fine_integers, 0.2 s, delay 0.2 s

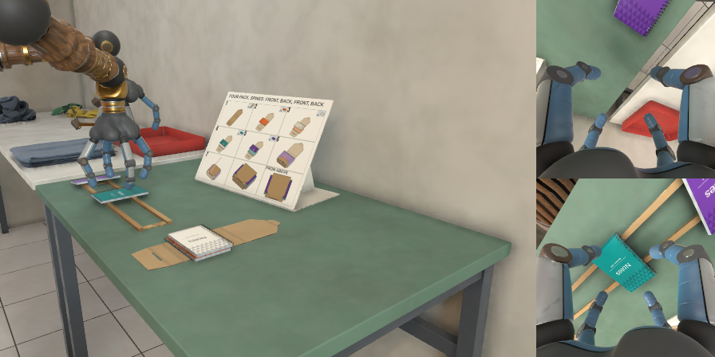R 325 387 860, -2 0 -100, 80 60 -2, 118, tips 0 -69 179, 68 0 179, 0 68 179, -68 0 179. L 299 660 941, 13 25 -96, -93 -32 -21, 120, tips 0 70 179, 70 0 179, 0 -70 179, -70 0 178. Base. Camera 705 -793 1184, 2 96 -27, 100 -3 -1
32465,38670,85978,-13923,-27932,206,11767,0,-6905,17907,6826,2,17898,1,6822,17898,-6825,2,17900,29862,65990,94131,-23431,16382,543,12035,0,7006,17885,6980,-31,17882,-23,-6988,17853,-6966,2,17834,0,0,0

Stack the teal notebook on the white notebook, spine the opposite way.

32442,38654,85467,-13913,-27922,126,11789,0,-6882,17930,6859,2,17922,1,6860,17922,-6859,2,17924,29875,65894,94114,-23432,16393,543,12098,0,6994,17882,6966,-31,17865,-23,-6980,17840,-6945,2,17842,5,3,4
